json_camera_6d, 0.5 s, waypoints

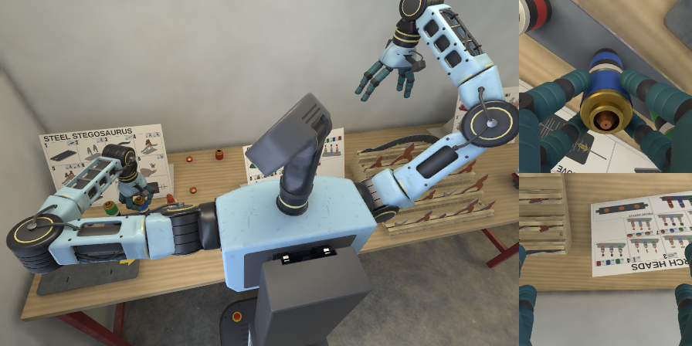R 350 -230 764, -5 68 73, -98 12 -18, 112, tips 19 -66 131, 19 66 131, -19 66 131, -19 -66 131. L -417 101 947, -4 68 74, -64 55 -54, 19, tips 19 18 131, 19 -18 131, -19 -17 131, -19 19 131. Base. Camera 922, 5 -68 -74
{"right": {"position": [0.350, -0.230, 0.764], "rotation": [0.209, 0.726, -0.656, -0.977, 0.122, -0.176], "gripper": 0.112, "thumb": [0.019, -0.066, 0.131], "index": [0.019, 0.066, 0.131], "middle": [-0.019, 0.066, 0.131], "ring": [-0.019, -0.066, 0.131]}, "left": {"position": [-0.417, 0.101, 0.947], "rotation": [0.770, 0.493, -0.405, -0.636, 0.548, -0.543], "gripper": 0.019, "thumb": [0.019, 0.018, 0.131], "index": [0.019, -0.018, 0.131], "middle": [-0.019, -0.017, 0.131], "ring": [-0.019, 0.019, 0.131]}, "base": [0.000, 0.000, 0.000]}

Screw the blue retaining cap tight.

{"right": {"position": [0.350, -0.230, 0.764], "rotation": [0.209, 0.726, -0.655, -0.977, 0.122, -0.177], "gripper": 0.112, "thumb": [0.019, -0.066, 0.131], "index": [0.019, 0.066, 0.131], "middle": [-0.019, 0.066, 0.131], "ring": [-0.019, -0.066, 0.131]}, "left": {"position": [-0.417, 0.102, 0.947], "rotation": [-0.310, 0.691, -0.653, -0.949, -0.260, 0.176], "gripper": 0.000, "thumb": [0.019, 0.005, 0.126], "index": [0.019, 0.002, 0.122], "middle": [-0.019, 0.001, 0.123], "ring": [-0.019, -0.003, 0.122]}, "base": [0.000, 0.000, 0.000]}
